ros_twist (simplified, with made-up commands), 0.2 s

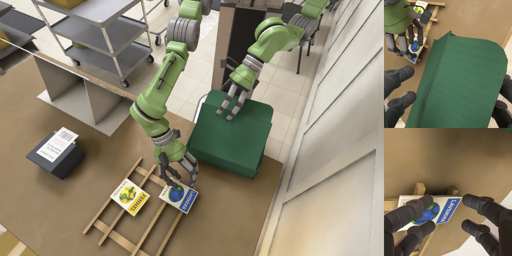R 704 -105 839, 37 45 -81, -18 89 42, 35, tips 19 -25 147, 18 26 147, -18 25 146, -18 -25 147. L 476 -32 936, 57 -37 -73, -82 -19 -54, 84, tips 19 50 147, 18 -50 147, -18 -50 146, -18 50 147. Base. Camera 902 -31 1460, -53 -13 -84, -24 97 0

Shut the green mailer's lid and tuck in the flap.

right_twist: {linear: {x: 0.000, y: 0.000, z: 0.000}, angular: {x: 0.00, y: 0.00, z: 0.00}}
right_gripper: {position: 0.035}
right_thumb: {thumb_x: 0.000, thumb_y: 0.000, thumb_z: 0.000}
right_index: {index_x: 0.000, index_y: 0.000, index_z: 0.000}
right_middle: {middle_x: 0.000, middle_y: 0.000, middle_z: 0.000}
right_ring: {ring_x: 0.000, ring_y: 0.000, ring_z: 0.000}
left_twist: {linear: {x: -0.023, y: 0.041, z: 0.032}, angular: {x: 0.02, y: 0.06, z: 0.00}}
left_gripper: {position: 0.088}
left_thumb: {thumb_x: 0.000, thumb_y: 0.009, thumb_z: 0.000}
left_index: {index_x: 0.000, index_y: -0.010, index_z: 0.000}
left_middle: {middle_x: 0.000, middle_y: -0.012, middle_z: 0.000}
left_ring: {ring_x: 0.000, ring_y: 0.013, ring_z: 0.003}
cmd_vel: {linear: {x: 0.000, y: 0.000}, angular: {z: 0.00}}
